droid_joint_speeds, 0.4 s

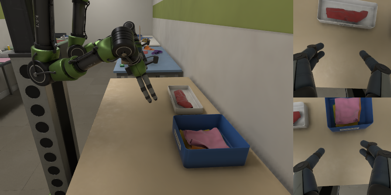R joints 19 -19 136 47 -103 78, 397 -226 243, 42 1 -91, 1 -100 0, 89, tips 0 -54 145, 12 53 147, -12 52 147. L joints 21 -19 135 48 -104 77, 396 234 242, 42 -1 -91, 0 -100 0, 90, tips 0 54 146, 12 -53 147, -12 -53 147. Torso joints 732. Base. Camera 347 -912 524, 5 91 -40, 100 -5 0

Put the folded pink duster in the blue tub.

done
